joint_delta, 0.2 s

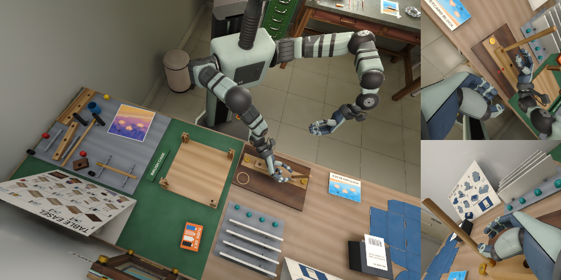R joints 119 -6 31 106 30 66 109, 600 9 124, 67 75 -1, 71 -64 -29, 20, tips 13 24 104, 20 56 105, 5 58 104, -9 34 55. L joints 129 50 64 95 55 -52 33, 474 141 244, -32 -91 -27, -39 -14 91, 20, tips 12 -23 105, 18 -55 105, 3 -55 105, -10 -56 102. Torso joints 649. Base. Camera 687 -414 962, -38 17 -91, 34 94 3

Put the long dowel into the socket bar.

R549526460563472489510500t500497501i500501500m500500500r500500501 L499501500501499501500499t500500500i500500500m500501500r500500500 T501 B500500500
